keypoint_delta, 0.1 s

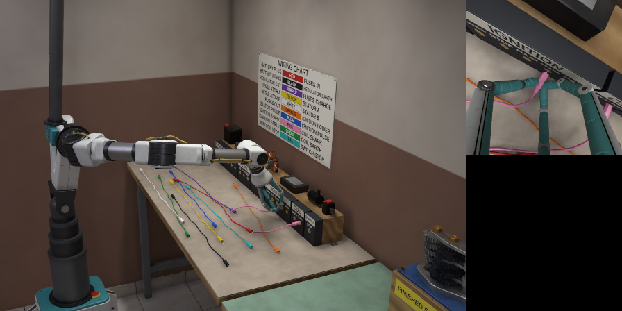R 176 944 1956, 39 90 17, 39 0 -92, 4, tips 0 -18 197, 3 1 199, -3 1 198. Base. Camera 997, 0 34 94, 100 0 0

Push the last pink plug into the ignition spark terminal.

R501500500499500505502500497t500493500i499500498m500501500 B500500500
